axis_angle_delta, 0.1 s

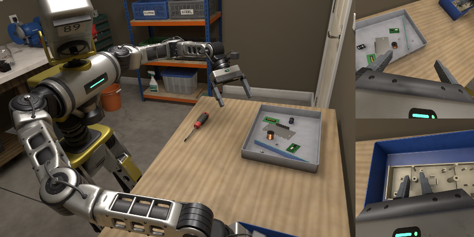R 719 -319 43, 65 14 -75, 21 -98 0, 26. L 528 234 157, 51 -49 -71, -69 -72 0, 110. Base. Camera 719 -639 622, -38 77 -51, 91 39 -10

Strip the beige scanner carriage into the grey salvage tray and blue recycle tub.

right position: 0.0 0.0 0.7; rotation: -0.68 0.73 0.11 0.2
left position: 0.0 0.0 0.0; rotation: -0.23 0.78 -0.59 0.1
base: 0.0 0.0 0.0
